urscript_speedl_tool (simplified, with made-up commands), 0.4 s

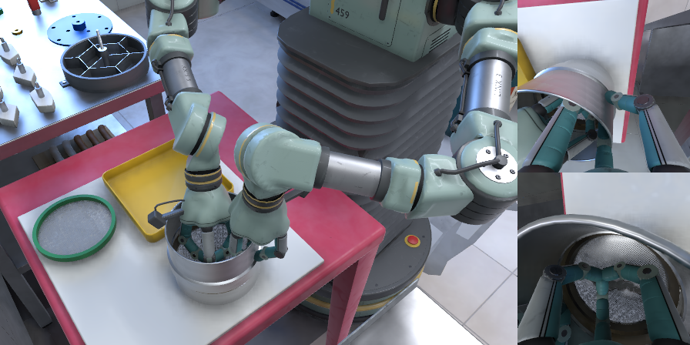R -86 704 463, 4 91 -41, -9 41 91, 0, tips 0 -9 131, 7 1 131, -6 1 131. L -14 661 455, -11 99 5, 91 12 -41, 0, tips 0 10 144, 5 -2 145, -5 -1 145. Base. Camera 1457, 0 72 70, 100 0 0

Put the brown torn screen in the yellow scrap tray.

right: speedl(in_tool([-0.001, -0.004, -0.005, 0.00, 0.00, 0.00]), a=5)
right: rq_move(255)
right: set_thumb([0.000, -0.004, 0.000])
right: set_index([0.000, 0.002, -0.001])
right: set_middle([0.000, 0.003, -0.001])
left: speedl(in_tool([-0.004, -0.001, 0.005, 0.00, 0.00, 0.00]), a=5)
left: rq_move(172)
left: set_thumb([0.000, 0.001, 0.003])
left: set_index([0.000, 0.000, 0.000])
left: set_middle([0.000, 0.000, 0.000])
set_base([0.000, 0.000, 0.000])
